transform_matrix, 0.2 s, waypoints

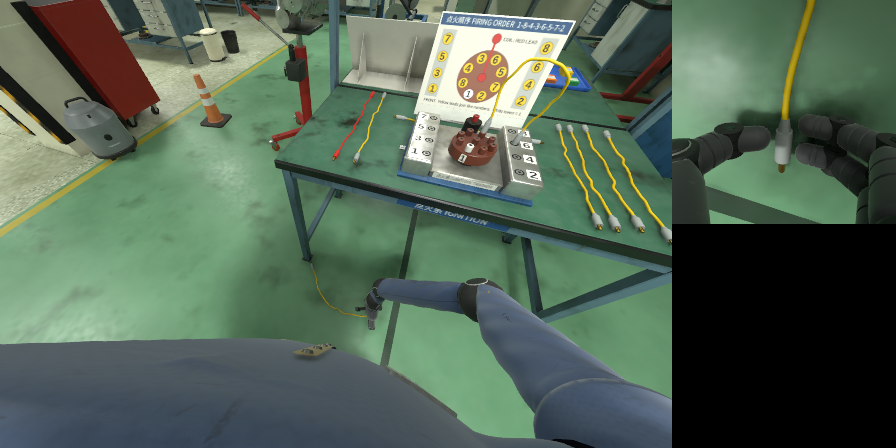R 505 -32 6, -1 -4 -100, 94 34 -2, 24, tips 0 -24 159, 15 22 160, -15 22 160. Base. Head 20 53. Camera 124 23 1317, 56 21 -80, 35 -94 0
matrix: -0.340 0.940 -0.011 0.505 0.940 0.340 -0.036 -0.032 -0.030 -0.023 -0.999 0.006; gripper: 0.024; thumb: 0.000 -0.024 0.159; index: 0.015 0.022 0.160; middle: -0.015 0.022 0.160
base: 0.000 0.000 0.000
head: 0.355 0.925

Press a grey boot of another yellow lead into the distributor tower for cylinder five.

matrix: -0.340 0.940 -0.010 0.506 0.940 0.340 -0.036 -0.033 -0.030 -0.022 -0.999 0.005; gripper: 0.025; thumb: 0.000 -0.025 0.159; index: 0.015 0.023 0.160; middle: -0.015 0.023 0.160
base: 0.000 0.000 0.001
